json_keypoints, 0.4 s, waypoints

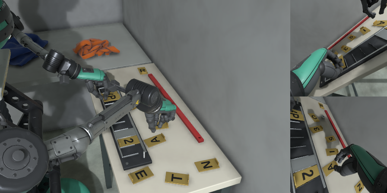R 456 -155 58, 0 1 -100, 76 65 1, 11, tips 15 34 124, 24 60 126, 7 60 125, -10 40 66, -21 39 60. L 337 85 41, 24 0 -97, -97 0 -24, 0, tips 15 -39 123, 23 -51 125, 6 -52 124, -10 -43 56, -22 -41 51. Camera 228 -741 608, 26 78 -57, 95 -32 0
{"right": {"points": [456.4, -156.1, 178.0, 444.2, -164.9, 57.9, 467.8, -144.5, 58.1], "thumb": [15.0, 33.9, 124.4], "index": [23.8, 59.9, 125.5], "middle": [6.6, 60.3, 125.3], "ring": [-9.7, 40.0, 65.9], "little": [-21.4, 38.9, 59.6]}, "left": {"points": [308.3, 85.4, 157.0, 327.7, 85.2, 38.1, 347.1, 85.2, 43.0], "thumb": [14.8, -38.5, 123.3], "index": [23.0, -51.5, 124.8], "middle": [6.4, -52.4, 124.0], "ring": [-10.1, -42.6, 55.9], "little": [-21.9, -41.4, 50.8]}}

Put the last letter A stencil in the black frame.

{"right": {"points": [481.1, -154.8, 161.5, 467.4, -157.1, 41.3, 498.1, -151.4, 41.7], "index": [23.2, 60.6, 125.2], "middle": [6.6, 60.4, 125.3], "ring": [-9.8, 40.0, 66.0], "little": [-20.7, 39.1, 59.0]}, "left": {"points": [308.5, 85.7, 157.3, 327.8, 85.5, 38.4, 347.5, 85.4, 43.4], "thumb": [17.0, -52.2, 118.2], "index": [21.4, -44.4, 121.8], "middle": [5.8, -46.3, 120.8], "ring": [-10.2, -42.8, 55.6], "little": [-21.4, -41.4, 50.7]}}
